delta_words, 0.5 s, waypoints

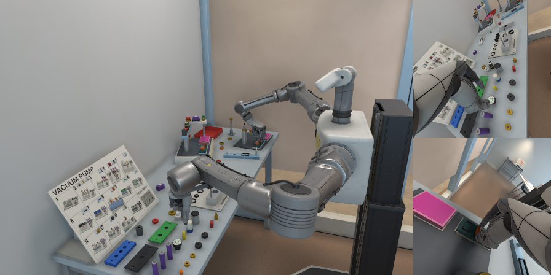R 281 760 1862, 0 100 1, 88 0 -47, 6, tips 16 35 134, 18 66 136, 7 48 68, -11 46 60. L -110 651 943, -1 100 0, 31 0 -95, 18, tips 15 -27 134, 17 -75 135, 7 -47 80, -11 -44 71. Base. Camera 1583, -2 36 93, 100 5 0

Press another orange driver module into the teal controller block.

R left 2 down 2 tipaway 0 close 6t504536484i506463481m500499500r500500500 L up 1 away 2 tipaway 0 open 1t500500500i500500501m500500500r500500500 B500500500
